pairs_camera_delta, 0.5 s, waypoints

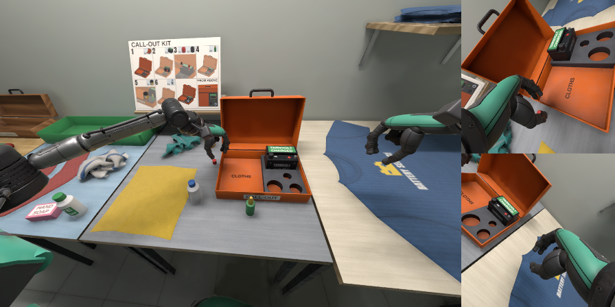R 381 3 391, 4 75 67, -15 -65 74, 24, tips 15 28 124, 23 66 125, 7 67 125, -10 40 66, -21 39 60. L -46 -3 564, 5 75 66, -72 49 -49, 36, tips 15 -21 124, 24 -72 126, 6 -72 126, -10 -40 66, -21 -39 60. Base. Head 16 33. Camera 1278, -4 -75 -66

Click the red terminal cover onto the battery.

R: position x=+0 y=+0 z=+0 grip=+1 thumb thumb_x=+0 thumb_y=+1 thumb_z=+0 index index_x=+0 index_y=+1 index_z=+0 middle middle_x=+0 middle_y=+0 middle_z=+0 ring ring_x=+0 ring_y=+0 ring_z=+0 little little_x=+0 little_y=+0 little_z=+0 | L: position x=-41 y=-10 z=+46 rotation rx=-1.6 ry=-26.5 rz=-23.2 thumb thumb_x=+0 thumb_y=+0 thumb_z=+0 index index_x=+0 index_y=+0 index_z=+0 middle middle_x=+0 middle_y=-1 middle_z=-1 ring ring_x=+0 ring_y=+0 ring_z=-1 little little_x=+0 little_y=+0 little_z=+0 | base forward=+0 left=+0 turn_left=+0.0
